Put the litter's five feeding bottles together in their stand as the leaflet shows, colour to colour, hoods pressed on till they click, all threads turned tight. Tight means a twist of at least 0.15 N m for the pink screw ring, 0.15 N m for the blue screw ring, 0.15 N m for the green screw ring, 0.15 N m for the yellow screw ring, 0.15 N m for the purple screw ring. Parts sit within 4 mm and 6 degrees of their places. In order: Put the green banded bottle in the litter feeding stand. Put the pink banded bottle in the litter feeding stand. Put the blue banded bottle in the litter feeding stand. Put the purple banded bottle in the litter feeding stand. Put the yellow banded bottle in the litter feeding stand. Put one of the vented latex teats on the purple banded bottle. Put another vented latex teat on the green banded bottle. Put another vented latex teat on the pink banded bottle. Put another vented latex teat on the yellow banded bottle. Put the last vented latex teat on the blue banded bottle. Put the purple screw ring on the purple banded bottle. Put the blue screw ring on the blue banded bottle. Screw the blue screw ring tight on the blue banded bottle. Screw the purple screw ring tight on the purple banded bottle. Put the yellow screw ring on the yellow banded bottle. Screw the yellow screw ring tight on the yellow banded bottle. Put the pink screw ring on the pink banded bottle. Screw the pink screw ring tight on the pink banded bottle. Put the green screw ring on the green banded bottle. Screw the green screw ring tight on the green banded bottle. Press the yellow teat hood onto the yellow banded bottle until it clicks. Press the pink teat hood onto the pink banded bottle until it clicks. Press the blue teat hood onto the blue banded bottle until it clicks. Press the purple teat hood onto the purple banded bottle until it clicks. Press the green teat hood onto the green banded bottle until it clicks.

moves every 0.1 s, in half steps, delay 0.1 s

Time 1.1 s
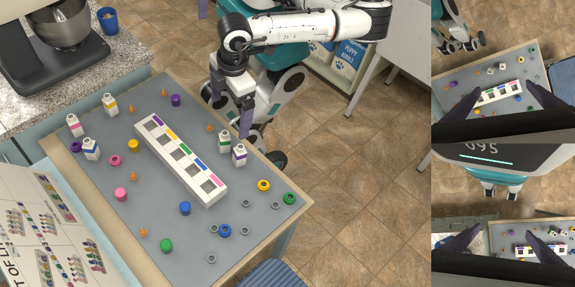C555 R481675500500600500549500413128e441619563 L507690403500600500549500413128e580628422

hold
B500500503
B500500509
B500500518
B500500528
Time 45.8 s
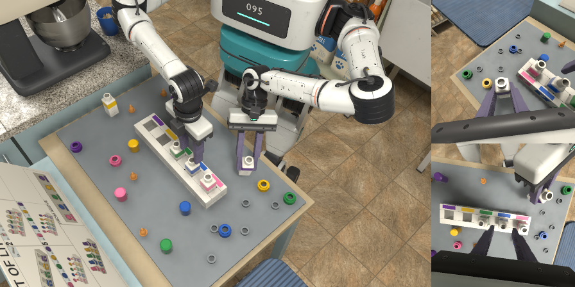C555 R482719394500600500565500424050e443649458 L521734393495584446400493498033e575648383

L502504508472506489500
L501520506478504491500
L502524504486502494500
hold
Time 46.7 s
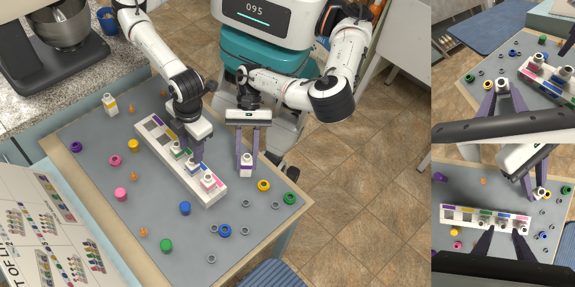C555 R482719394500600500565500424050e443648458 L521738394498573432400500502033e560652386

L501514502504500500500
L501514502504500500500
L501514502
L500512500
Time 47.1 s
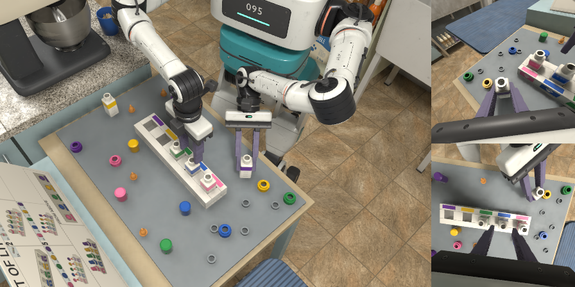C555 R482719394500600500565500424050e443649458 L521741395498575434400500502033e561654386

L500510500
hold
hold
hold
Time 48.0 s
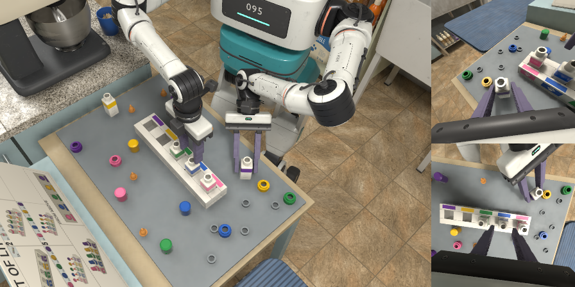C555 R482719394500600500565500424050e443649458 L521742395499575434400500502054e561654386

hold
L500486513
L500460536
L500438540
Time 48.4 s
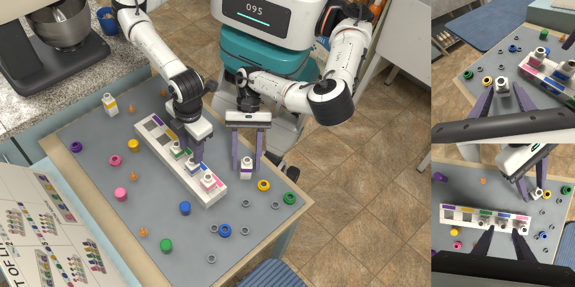C555 R482719394500600500565500424050e443649458 L521738398498575434400500502054e559653387

L500426527e489436514
L502422513500500500500e497404521
L500418504e510398524
L500416500e527420518
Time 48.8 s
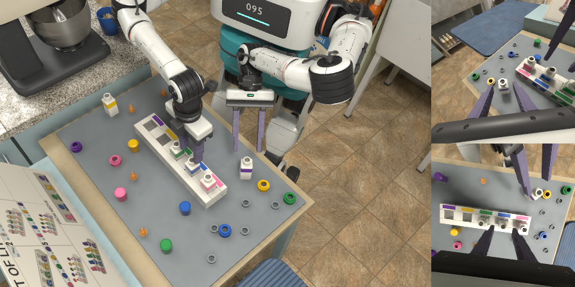C555 R482718394500600500565500424050e443648458 L521721402498575434400500503054e559635391

L500416500e535440512
L502418499e537438517
L499418498e538428528
L499426498503500501500e544444521
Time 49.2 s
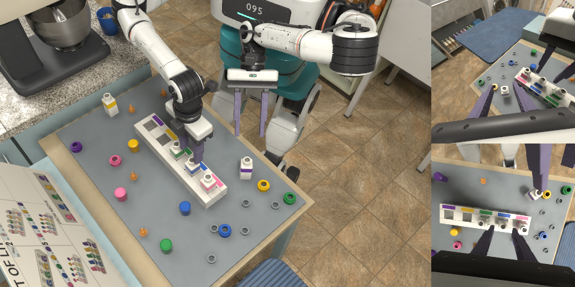C555 R482719394500600500565500424050e443649458 L521703402498575434400500503054e567621395

L500442496509500500500e551470504
L501466493518500500500
L499488489527500500500
L499502489533500499500
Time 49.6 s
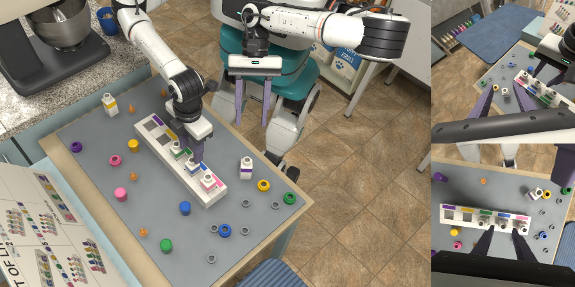C555 R482719394500600500565500424050e443648458 L521695401498583445400499503054e580619393

L499506489535500499500
L500506491535500499500
L500504491533500499500
L500504491533500499500
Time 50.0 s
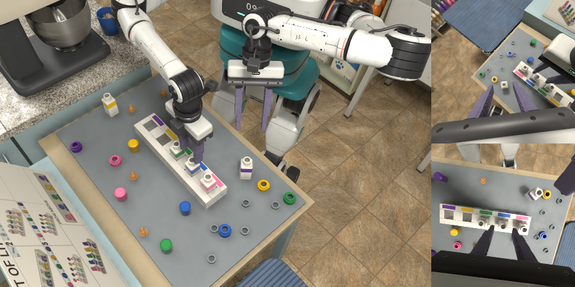C555 R482719394500600500565500424050e443648458 L521696399499595468400500503054e590626389

L500504491535500499500
L500502491533500499500
L500502491533500499500
L501502493527500500500
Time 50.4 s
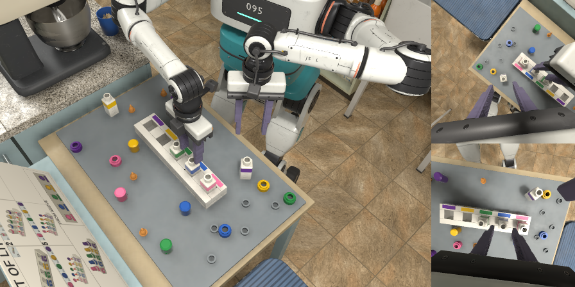C555 R482719394500600500565500424050e443648458 L521696397500600494400500503054e595633386

L500500496
hold
hold
hold
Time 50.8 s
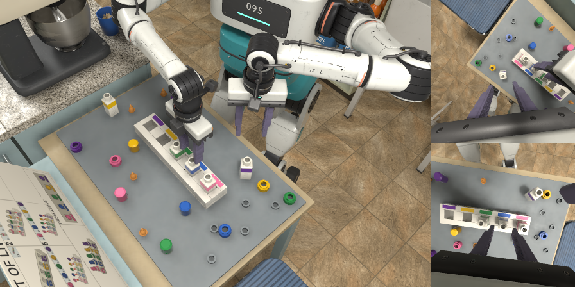C555 R482719394500600500565500424050e443648458 L521696396500600500400500503054e596634386

R486500516 L500522500
R470500535 L500546500e498512496
R454500551 L500566500e497520495
R444500563 L500580500e496530491
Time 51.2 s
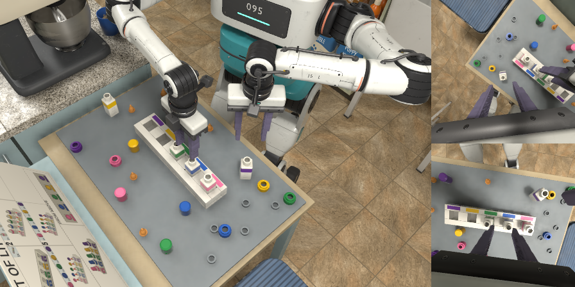C555 R477719401500600500565500424050e436648464 L521705396500600499400500503054e595637385

R441500567 L500588500
R443500566 L500588500500500500500
R452500557 L502586499
R463500543 L501584502
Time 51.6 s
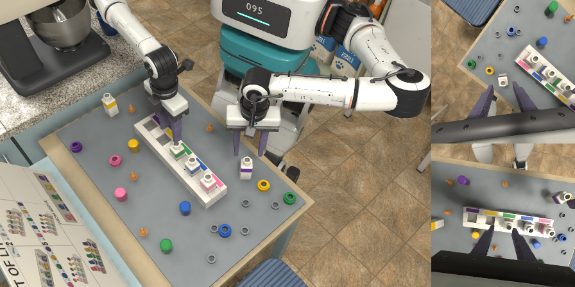C555 R465719415500600499565499424050e423648478 L521724396500600500400500503054e594646382

R480500523 L501572502e491526495
R493500508 L500556500
L502540499
L502528499
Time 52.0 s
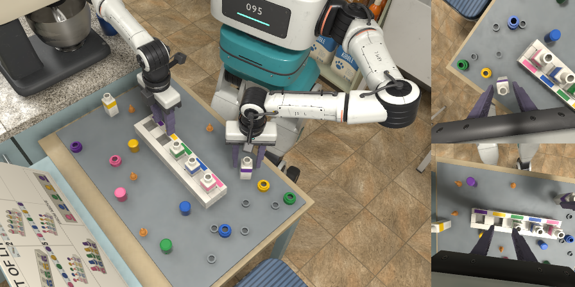C555 R462719418500600500565500424050e421648481 L521737396500600500400500503054e592651382

L500514500
hold
L500500500
hold
L500500500500500500475
hold
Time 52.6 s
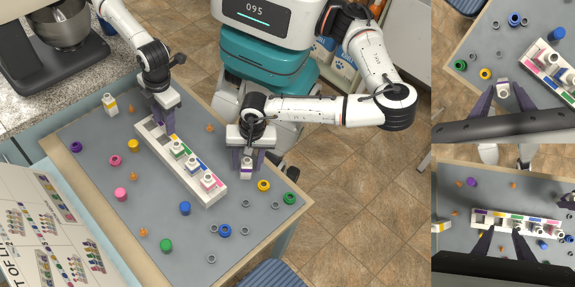C555 R462719418500600500565500424050e421648481 L521739396500600499400500503054e592652381

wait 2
L500500500500500500493
hold
L500496500
L500480500
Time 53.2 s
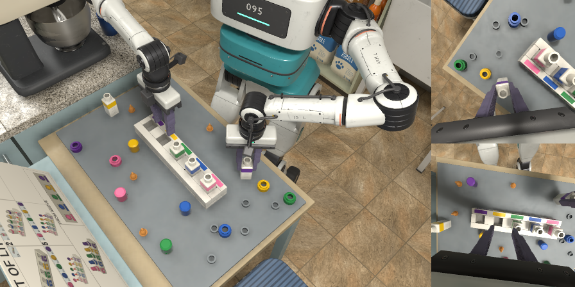C555 R462719418500600500565500424050e421648481 L521739396500600499400500503033e592652381

L500458500
L500436500
L500422500
L498418501e506458508
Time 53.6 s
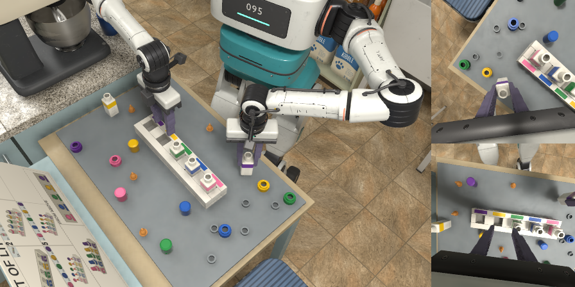C555 R462719418500600500565500424050e421648481 L521726396500600499400500503033e595647382

L498420501
L500432500
L500448500
L500472500
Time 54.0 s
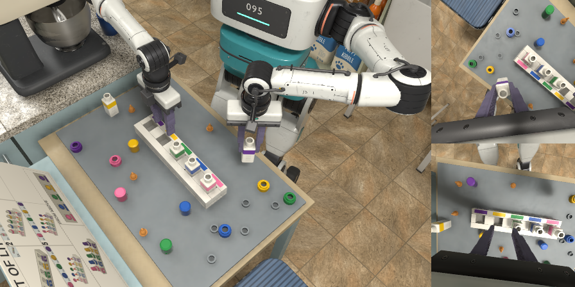C555 R462719418500600500565500424050e421648481 L521712396500600499400500503033e595640384

hold
hold
hold
hold
B500500499
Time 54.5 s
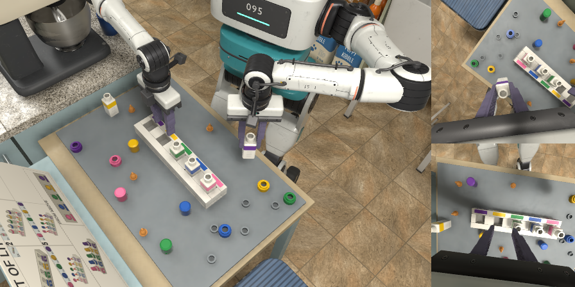C555 R462719418500600500565500424050e421648481 L521710396500600499400500503033e595639384

B500500491
B500500477
L498500501 B500500461
L496498502 B500500447
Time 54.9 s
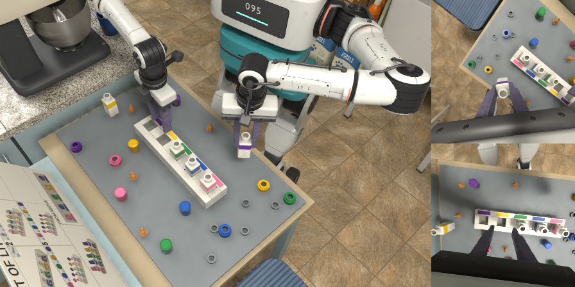C555 R457719423500600500560500420050e420648489 L515710398500600500400500509033e588639381

R499500503 B500500438
R499500503 L498500501 B500500433
B500500433
B500500437
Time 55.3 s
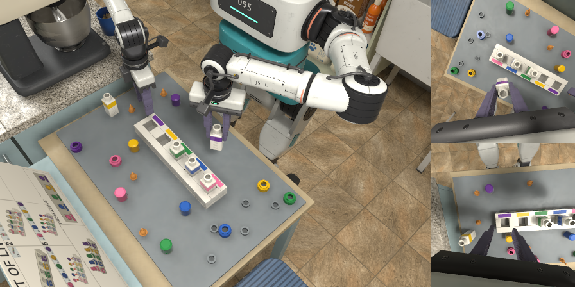C555 R442719444500600500541500409050e420648513 L492710407500600499405500531033e563639375

R500500500 B500500445
B500500457
B500500473
R501500497 L501500497 B500500489
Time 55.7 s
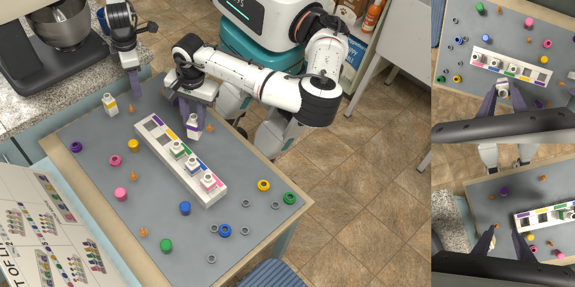C555 R436719456500600500531500405050e423648530 L482710413500600499409500541033e545639373

R503500496 L503500496
hold
R500500500
hold
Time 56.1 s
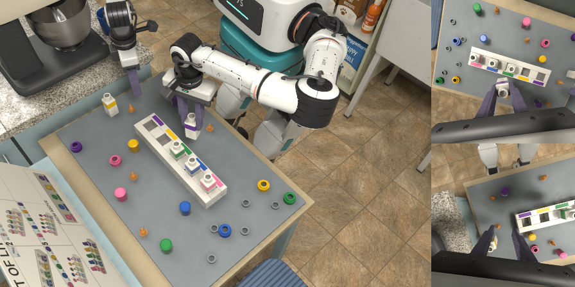C555 R436719456500600500530500405050e423648530 L482710413500600499409500541033e546639373

hold
hold
R483504502500488500504
R465508501500474500500
R447510501500470500500
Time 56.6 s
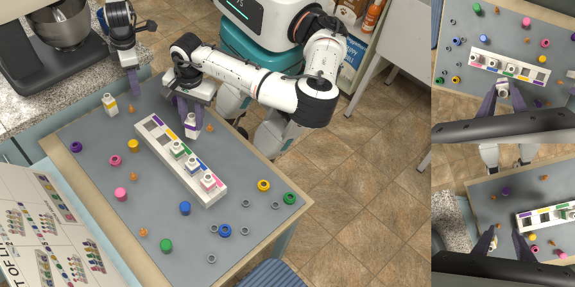C555 R434719456500600500536500407050e423649531 L482710413500600499409500541033e546639373

R436512500500470500500
R429514501500470500500
R430514503500468500500
R443512501500468500500
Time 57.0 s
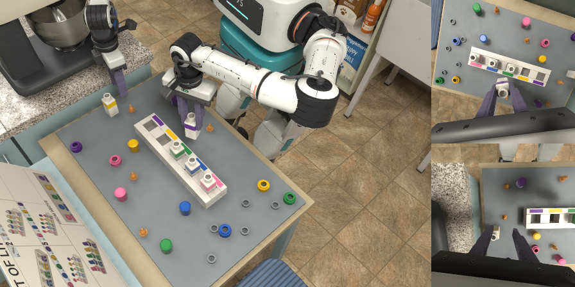C555 R420722456501600500557500418054e422652531 L482710413500600499409500541033e546639373

R458510501501472502500
R478504500499484503500
R494500501499494503500
hold
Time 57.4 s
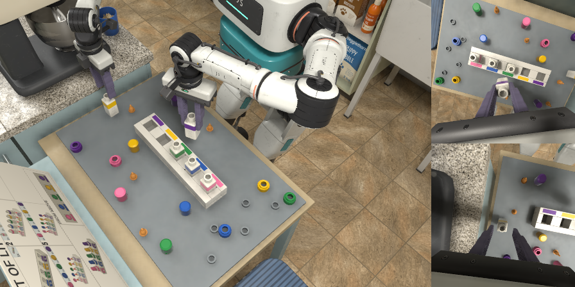C555 R412724457500600500570500428054e422653531 L482710413500600499409500541033e546639373

hold
R497520499
R496542500500502500500
R496556500
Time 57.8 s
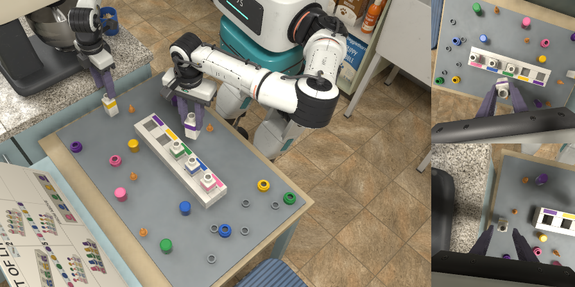C555 R412728457500600500570500428054e422655531 L482710413500600499409500541033e546639373

R498558501
R500548500
R500534500
R500518500
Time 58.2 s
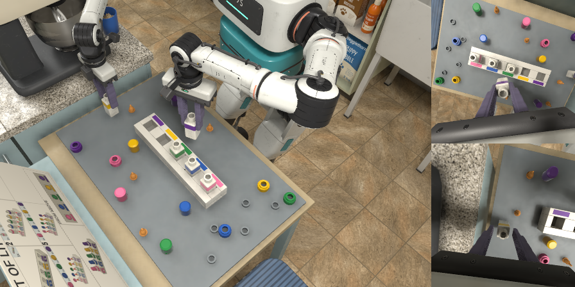C555 R411737457500600500569500428054e422660530 L482710413500600499409500541033e546639373

hold
hold
R500500500500500500475
R500500500
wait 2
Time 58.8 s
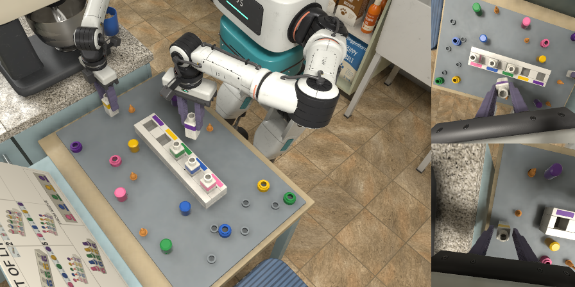C555 R411739457500600500569500428054e422660530 L482710413500600499409500541033e546639373

hold
hold
R500496500 L502500495
R502472499500500500493 L509500473
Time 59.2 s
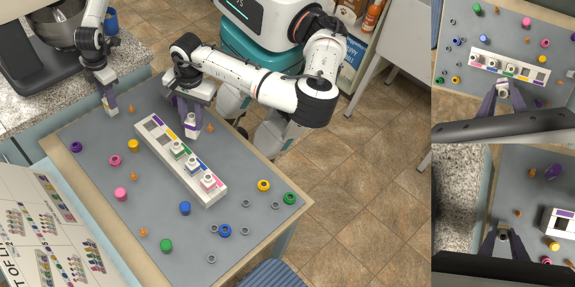C555 R411739457500600500569500428033e422660530 L482710413500600499409500542033e546639373

R506446495500500500504 L521500447
R526430481500502500500 L530500421
R550432465e508464467 L536500405
R568448451e513468454 L539500397
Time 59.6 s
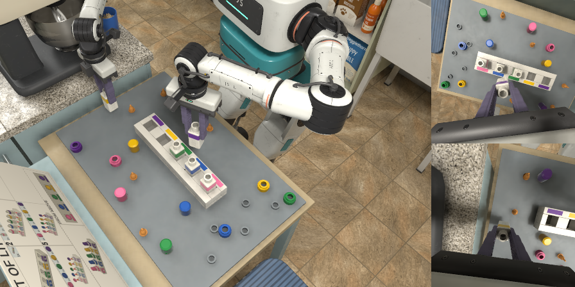C555 R415727454500600500569500427033e423654527 L487710400500600500409500542033e558643369

R577462443502502499500e518476442 L538498399
R582470440e522480440 L532498415
R584472439499502498500 L526500434
R582472440 L513500463
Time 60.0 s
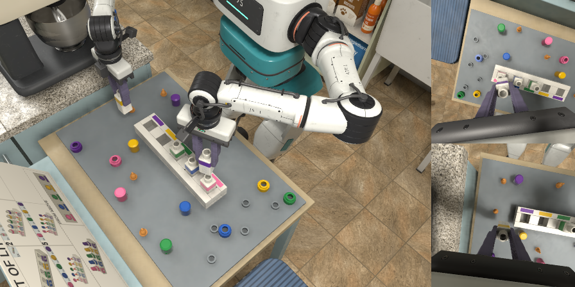C555 R435718440500600501568500426033e427649514 L495710378500600500409500542033e570646368

R582472440500502500500 L503500488
R582472440498504501500
R580478441
R566506452
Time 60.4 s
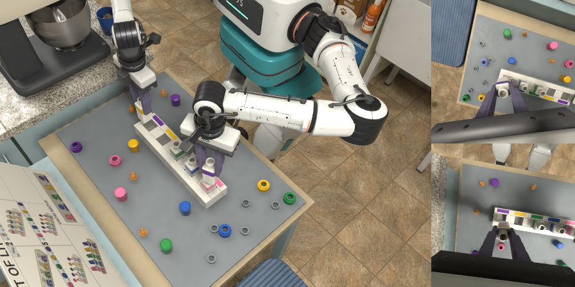C555 R450713428500600500566500425033e436646499 L495710377500600499409500541033e570646368

R548536466499502498500
R524556481
R508560494
R502538499
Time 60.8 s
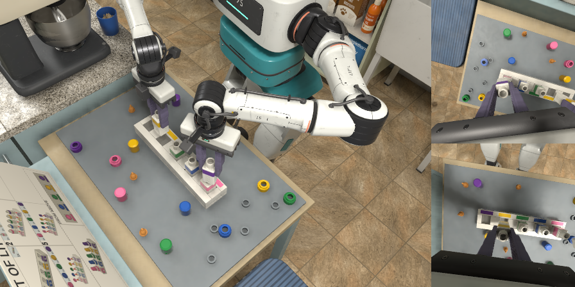C555 R459723421500600500566500424033e439651494 L495710377500600499409500542033e570646368

L500500500502500499500
hold
hold
R498512501
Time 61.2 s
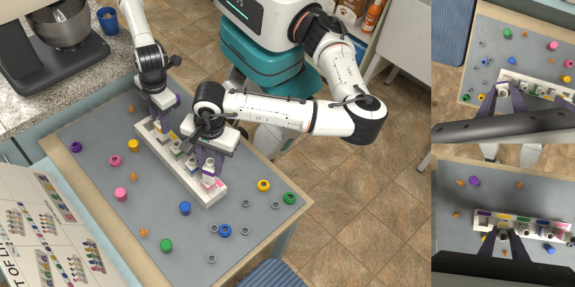C555 R459724421500600500566500424033e439652494 L495710377500600500409500542033e570646368

R498526501
R500530500500502500500
R501526497
R499528498
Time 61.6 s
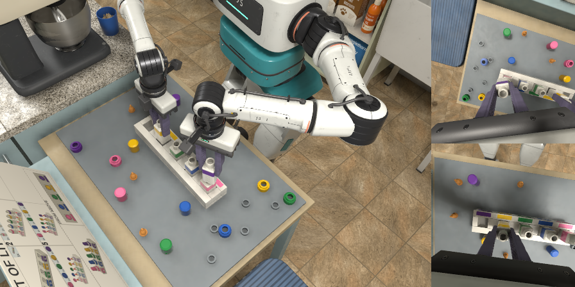C555 R459729421500600500565500424033e439655494 L495710377500600500409500542033e570646368

R500534500
R500530500
R500522500
R500512500
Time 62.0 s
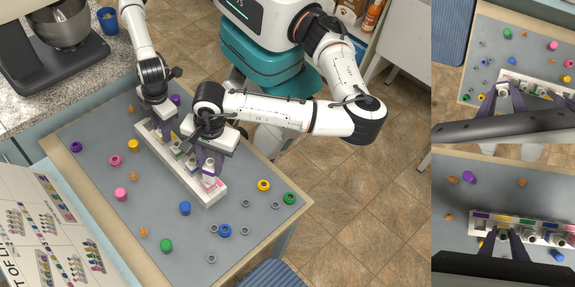C555 R459735421500600500565500424033e439658493 L495710377500600500409500542033e570646368

hold
R500502500
hold
R500502500500500500517
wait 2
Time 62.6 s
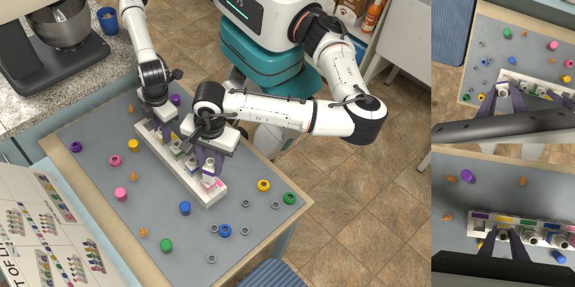C555 R459736421500600500565500424033e439659493 L495710377500600500409500542033e570646368

hold
hold
hold
R500494500
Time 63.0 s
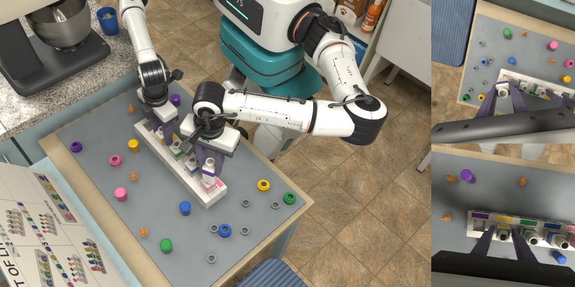C555 R459737421500600500565500424050e439659493 L495710377500600500409500542033e570646368

R500472500
R499444503 L497500504
R499426516500498500500 L482500522500506500500
R497424535 L462500545500512500500e459486502
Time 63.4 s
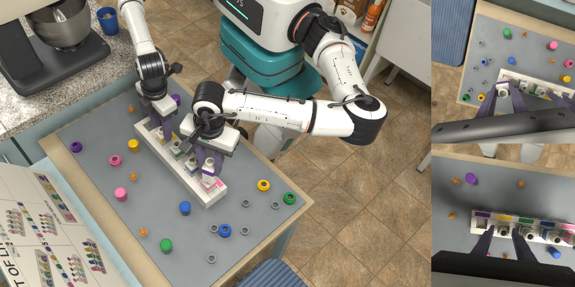C555 R459726423500600500565500424050e438653495 L494710379500600500410500543033e568646368

R492456566500496500500 L446500567498514501500e436480507
R490494594 L435500576498514501500e423484511
R488520604502496499500e453498585 L431500583500514500500e417486516
R490530603502496499500 L429500583503514501500e413488522
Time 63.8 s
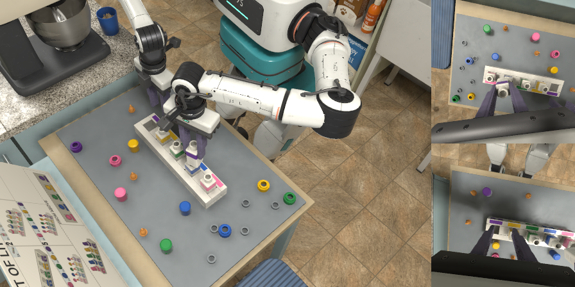C555 R457722441500600499567500426050e429649511 L481710395501600499415501552033e552642371

R491536600502496499500 L431500583501514502500e411492528
R491540600 L431502583501516502500e414494533
R491542600502496499500 L430502581501514502500e415496539
R491542596502496499500 L430500581501514502500e417498545
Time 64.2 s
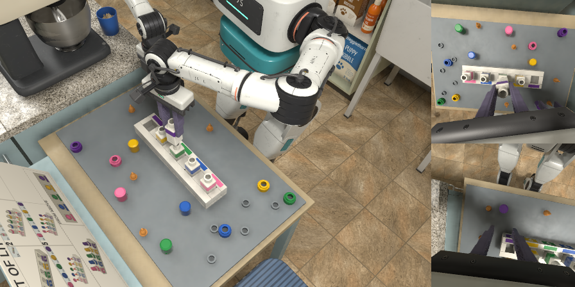C555 R455730462500600499569500428050e422652530 L466710413500600500421500561033e532641378

R491536582502496499500 L431500583501514502500e417496554
R494526565 L433506582501514502500e422500558
R498514537502498499500 L438526573501514502500
L448548561501514502500
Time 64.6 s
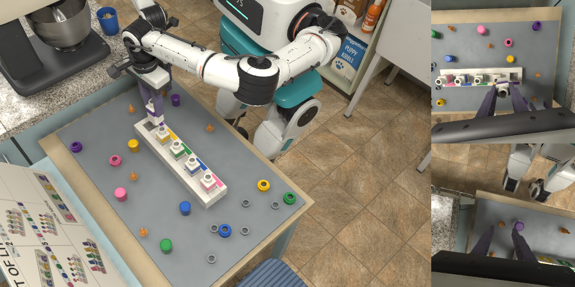C555 R454736476500600499571500429050e421655543 L451713431501600500428500570033e515642391

L467562536501514502500
L486562513499514503500
L497538504
L500512500
